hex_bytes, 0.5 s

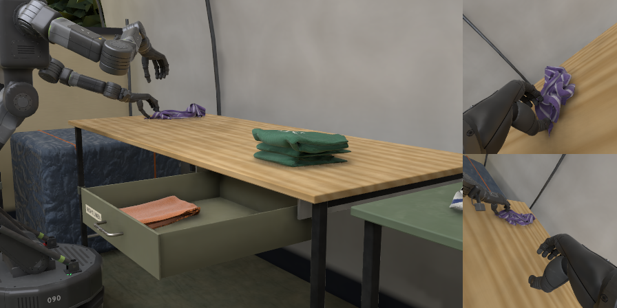R -316 72 2161, 8 98 15, 45 -17 88, 50, tips 15 14 124, 21 79 125, 4 80 125, -13 80 121, -28 82 109. L -384 253 2535, 43 86 28, -71 52 -47, 38, tips 15 -21 125, 21 -75 126, 4 -74 126, -12 -75 121, -28 -77 109. Base. Camera 1062, 0 18 98, 100 0 0

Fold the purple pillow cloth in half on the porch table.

8008008008008008007AF8008008008008008008008008008008008008008008007DC8FE75D80080080084F7F980D7F6800800800800800800800800800800800800800800800
